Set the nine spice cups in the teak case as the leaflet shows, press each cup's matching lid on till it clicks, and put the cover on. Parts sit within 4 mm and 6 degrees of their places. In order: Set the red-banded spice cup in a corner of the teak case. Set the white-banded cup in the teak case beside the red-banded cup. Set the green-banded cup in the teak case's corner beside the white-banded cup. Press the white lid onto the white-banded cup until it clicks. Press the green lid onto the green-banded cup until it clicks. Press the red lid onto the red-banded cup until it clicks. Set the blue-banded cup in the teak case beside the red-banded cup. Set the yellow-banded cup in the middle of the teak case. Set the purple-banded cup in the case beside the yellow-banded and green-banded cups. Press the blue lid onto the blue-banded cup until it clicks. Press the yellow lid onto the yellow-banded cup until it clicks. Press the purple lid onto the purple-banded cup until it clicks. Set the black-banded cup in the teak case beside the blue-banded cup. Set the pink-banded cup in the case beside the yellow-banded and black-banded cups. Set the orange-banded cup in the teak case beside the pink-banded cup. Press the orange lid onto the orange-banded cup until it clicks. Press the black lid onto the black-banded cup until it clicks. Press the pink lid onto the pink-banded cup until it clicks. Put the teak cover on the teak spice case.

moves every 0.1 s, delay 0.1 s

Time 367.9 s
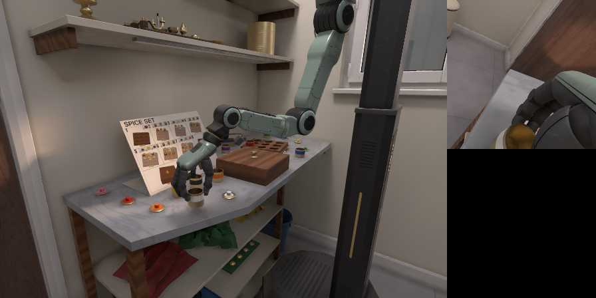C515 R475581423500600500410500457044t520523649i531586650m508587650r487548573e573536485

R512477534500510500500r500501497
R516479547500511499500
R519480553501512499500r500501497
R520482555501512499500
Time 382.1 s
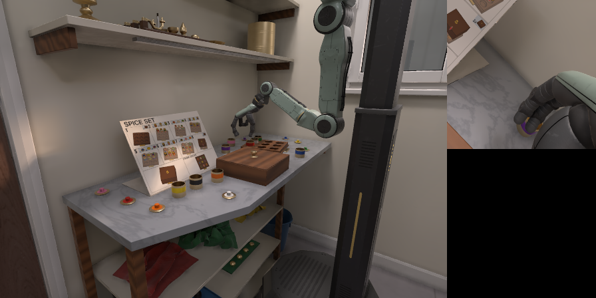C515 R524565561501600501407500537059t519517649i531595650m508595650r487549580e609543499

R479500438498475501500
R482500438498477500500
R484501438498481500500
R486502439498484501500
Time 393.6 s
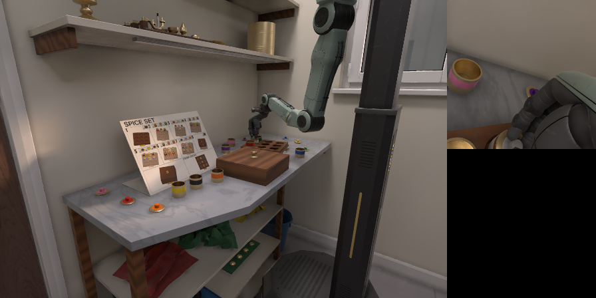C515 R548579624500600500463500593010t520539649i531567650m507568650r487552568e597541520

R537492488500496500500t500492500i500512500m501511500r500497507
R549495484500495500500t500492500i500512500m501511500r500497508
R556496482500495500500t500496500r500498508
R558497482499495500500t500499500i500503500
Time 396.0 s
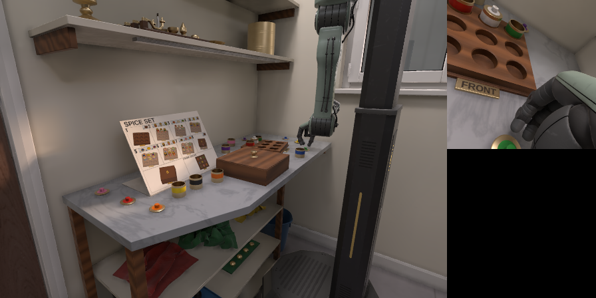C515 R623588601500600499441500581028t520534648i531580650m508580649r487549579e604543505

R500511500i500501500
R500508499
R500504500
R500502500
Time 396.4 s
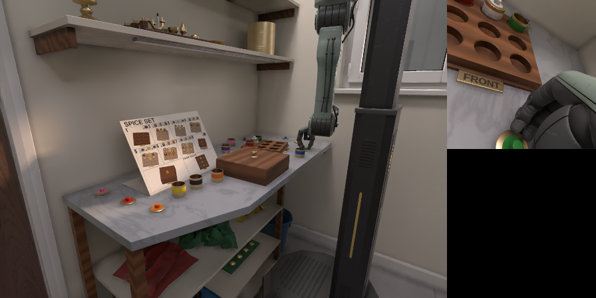C515 R623593601500600500441500581028t520533648i531579650m508580650r487548580e604543505

hold
hold
Rt500502500i500498500m500497500
Rt500504500i500496500m500495500
hold
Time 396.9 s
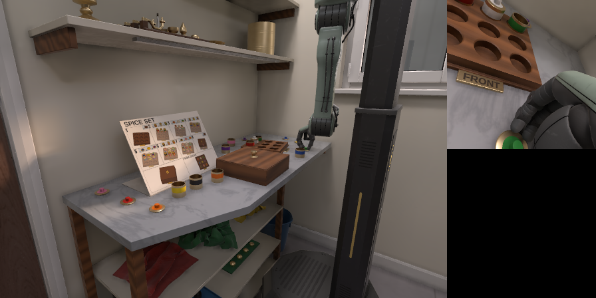C515 R623593601500600500441500581027t520533648i531579650m508579650r487548580e604543504

Rt500505500i500496500m500495500
Ri500496500m500495500
Rt499505500m500495500
Rt499507500i500494500m500495500
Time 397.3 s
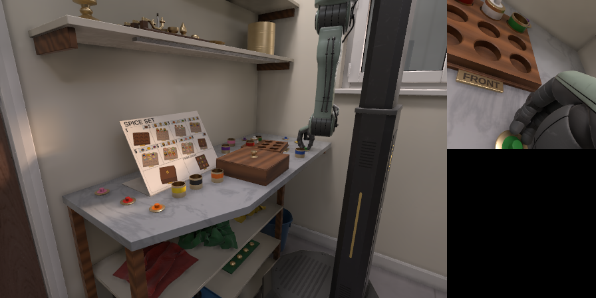C515 R623593601500600500441500581022t520534649i531576650m508573650r487548580e604543504

Ri500494500m500495500
Rt500509499i499493499m500495500
Rt500511499i499491499m500495500
Ri499491499m500497500
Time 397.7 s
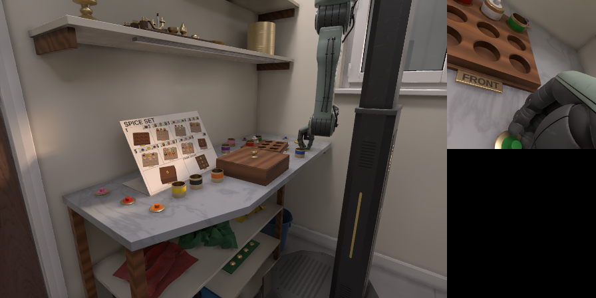C515 R623593601500600500442500581016t519536650i531574651m508567650r487548580e604543505

Rt500511499m500499500
Rt500513498i500500499m500499499
Rt500511497i499497499m499496498r500500499
Rt501515495i499495498m499494497r500500497
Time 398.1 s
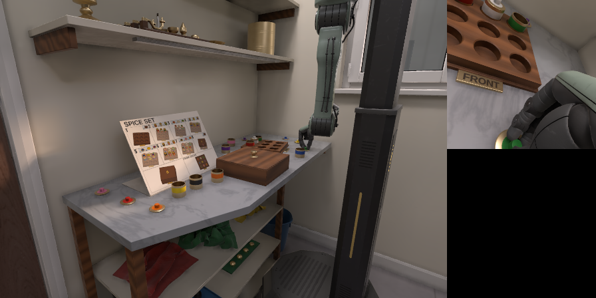C515 R623593601500600499441501581010t519538651i531567651m509567651r487548580e604543505

Rt501518494i499492498m499492497r500500496
R499497501
R499486500r500500496
R497477502501501500500
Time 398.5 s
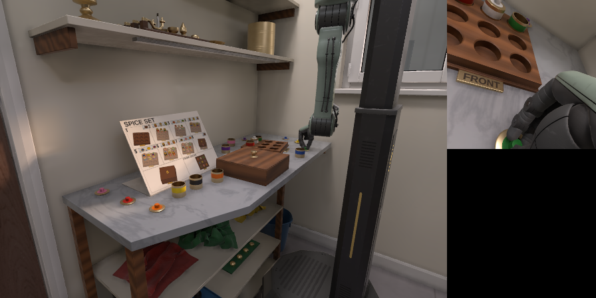C515 R623592601500600499441501581005t520542650i531567650m508566650r487548576e604543505

R492475504500502500500r500500497
R482476510500502500500i498493497r500501497
R470475517500503500500
R461475523500504500500m500494497r500501497
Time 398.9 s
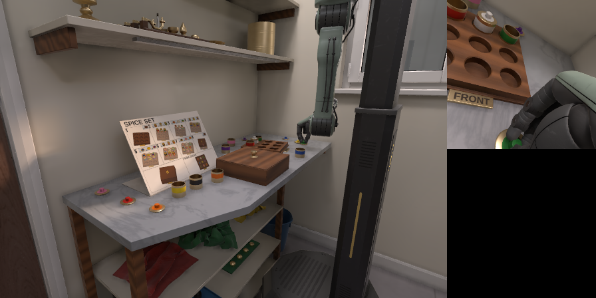C515 R619582603500600500443500582005t520542650i532567650m508565650r487549573e605543505

R456477526500504500500
R453482527500505501500r500501497
R451488527500505501500
R451493528501505501500
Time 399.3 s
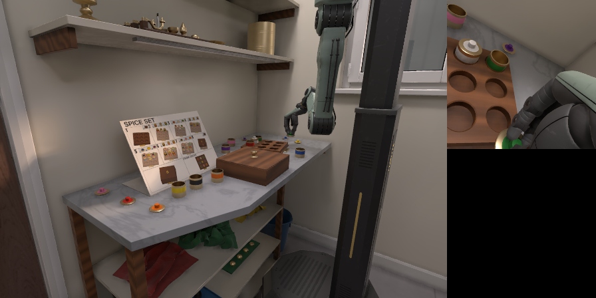C515 R601572615501600499449501586005t520542650i531567650m508565650r487550569e605543512

R451497528501505501500r500502499
R450499529501505501500
R450500529501505501500
R452501528501505501500
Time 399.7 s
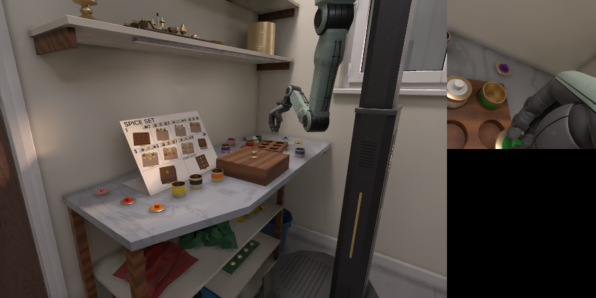C515 R579570627501600499456501590005t520542650i531567650m508565650r487552568e603541522

R455502526501505500500
R463506521501504500500
R475510514501503501500
R488510507501502501500
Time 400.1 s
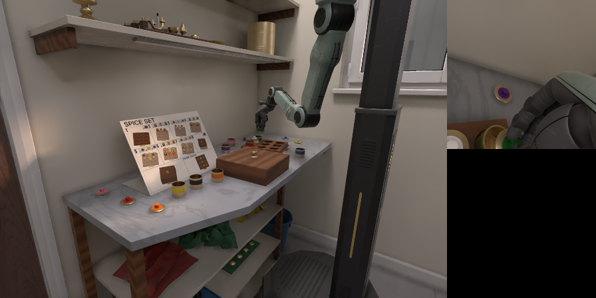C515 R559572639501600499462501593005t520542650i531567650m508565650r487552567e596538533

R497505502
hold
hold
hold
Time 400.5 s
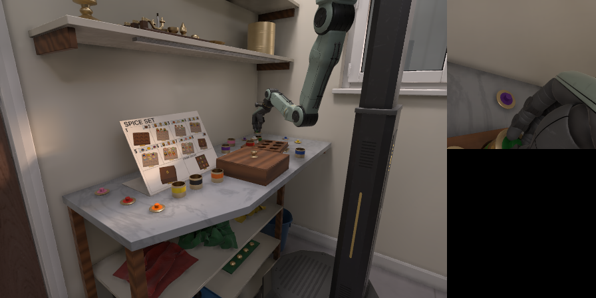C515 R556574640500600500464500593005t520542650i531567650m508565650r487552567e595538534

R501505500499500502500
R502509500498500504500
R503511500498500503500
R502510501
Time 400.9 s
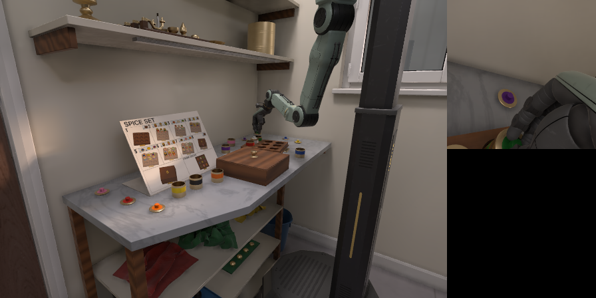C515 R556576640497600498464501593005t520542650i531567650m508565650r487552567e596538534

R501509500
R500507500
R500506500
R500506500
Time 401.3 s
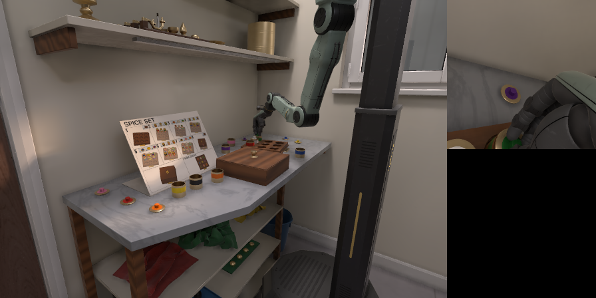C515 R557580640496600497464501593005t520542650i531567650m508565650r487552567e596538534

R500508500
R500510500
hold
hold
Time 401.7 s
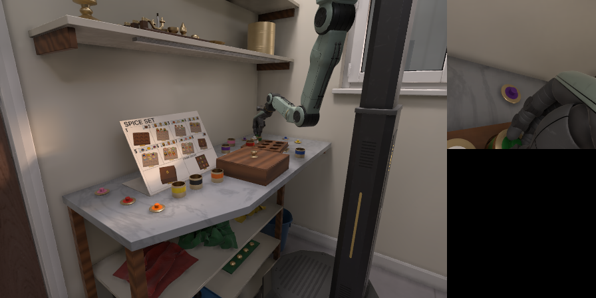C515 R557581641496600498464501593005t520542650i531567650m508565650r487552567e596538534

R500507499501500498500t500508498i499497499m500497499
R499504499502500496500t499500500i500499500m500500501
R499501499t500499500i500501500m500501500
R500497500501500499500t500499500
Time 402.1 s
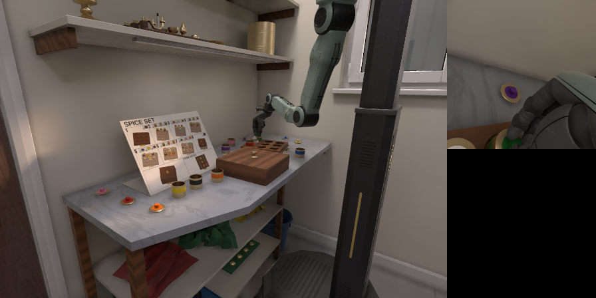C515 R557580641499600499464501593006t520542650i532567650m508566650r487552567e596538534

R500487500t500499500i500501500m500501499
R499475499501498500500t500499500i500501500m500501500
R497470494500497500500t500495499i500505499m500506499r500500501
R493471486500496500500t500493499i500509499m500511500r500498505
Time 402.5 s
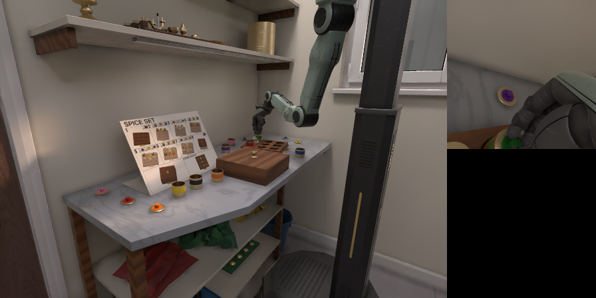C515 R557575641500600500463500593010t520540650i532569650m508567650r487552567e595538534

R485470473500494500500t500492499i499511500m500512500r500499506
R478470460499492500500t500493499i499509500m500510500r500499506
R474471452499491500500t500496500m500505500r500499506
R473476449499490500500t500499500i500502500r500498505
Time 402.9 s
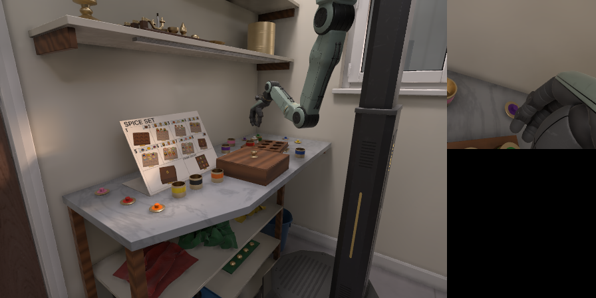C515 R550561630500600501455500589029t520532649i531580650m508579650r487551573e595539530

R471483447499489500500r500498505
R470489445499489500500
R470495444498489500500
R469498444498488500500
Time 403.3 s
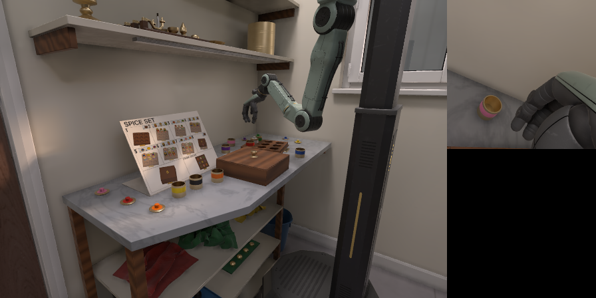C515 R538553607500600501442499581032t520531649i531582650m508581650r487548579e595541520

R469500444499488500500
R470501445499489500500
R471502447498490500500
R473503451498490501500
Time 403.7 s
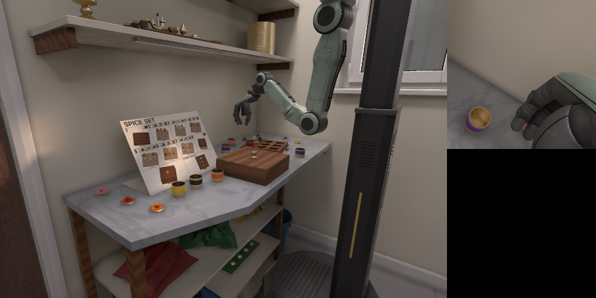C515 R524553582501600501429500570032t520531649i531582650m508581650r487548580e597542511

R480508462499491501500
R487512476499493501500
R494509489
R498503497499499500500
